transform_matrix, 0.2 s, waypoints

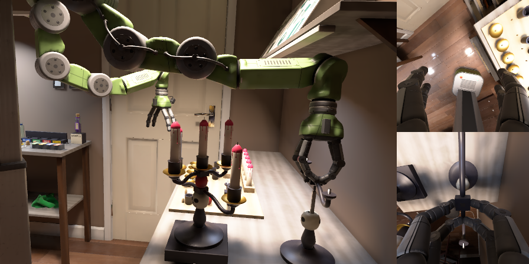R 443 -648 1013, -18 -13 -98, 61 -79 -1, 23, tips 19 -19 147, 18 20 147, -18 7 143, -18 -6 143. L 547 180 1011, 0 0 -100, 17 -99 0, 126, tips 18 74 147, 18 -74 147, -18 -74 147, -18 74 147. Base. Camera -173 -928 1217, 65 74 -17, 76 -65 4
right matrix: 0.772 0.609 -0.182 0.443 0.596 -0.793 -0.125 -0.648 -0.220 -0.012 -0.975 1.013; gripper: 0.023; thumb: 0.019 -0.019 0.147; index: 0.018 0.020 0.147; middle: -0.018 0.007 0.143; ring: -0.018 -0.006 0.143
left matrix: 0.985 0.172 -0.001 0.547 0.172 -0.985 0.003 0.180 0.000 -0.003 -1.000 1.011; gripper: 0.126; thumb: 0.018 0.074 0.147; index: 0.018 -0.074 0.147; middle: -0.018 -0.074 0.147; ring: -0.018 0.074 0.147
base: 0.000 0.000 0.000

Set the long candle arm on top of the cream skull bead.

right matrix: 0.774 0.607 -0.178 0.443 0.595 -0.794 -0.123 -0.648 -0.216 -0.011 -0.976 1.009; gripper: 0.008; thumb: 0.019 -0.007 0.143; index: 0.018 0.002 0.140; middle: -0.018 0.003 0.141; ring: -0.018 -0.002 0.141
left matrix: 0.985 0.172 0.000 0.546 0.172 -0.985 0.002 0.180 0.000 -0.002 -1.000 1.011
